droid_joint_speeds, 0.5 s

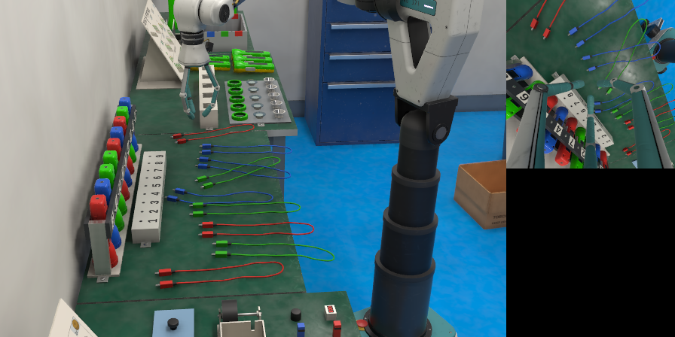R joints 80 87 -90 123 84 -81 -59, 414 -464 178, -1 0 -100, -9 100 0, 30, tips 0 -21 200, 19 11 199, -19 10 199. Torso joints 451. Base. Camera 1041 1111 863, -41 -79 -45, -89 46 0

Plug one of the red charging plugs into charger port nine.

[-0.17, 0.10, -0.05, -0.39, 0.02, 0.26, -0.50, 0.83, 0.000, 0.000, 0.000, 0.000, 0.000, 0.000, 0.000, 0.000, 0.000, 0.000, 0.000, 0.000, 0.000]
